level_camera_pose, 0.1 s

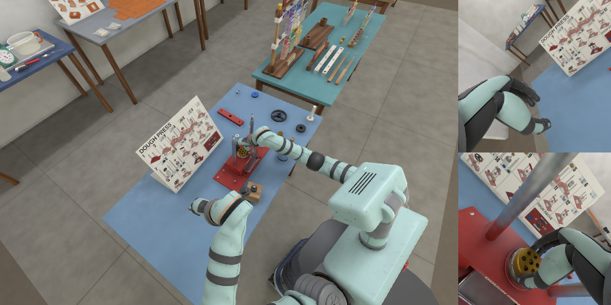R 26 910 609, 0 100 0, -82 0 58, 43, tips 13 12 104, 18 68 105, 3 67 105. L -98 636 203, 0 100 0, 91 0 -42, 33, tips 12 -17 104, 17 -62 105, 4 -62 105. Base. Camera 1019, -4 83 55, 100 5 0
R507728402500600500418500558043t500500500i500500500m500500500 L476659301500600500591500458033t500500500i500500500m500500500 B500500500

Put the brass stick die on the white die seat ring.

R507728402500600500418500558030t500499500i500501500m500501500 Lm500499500
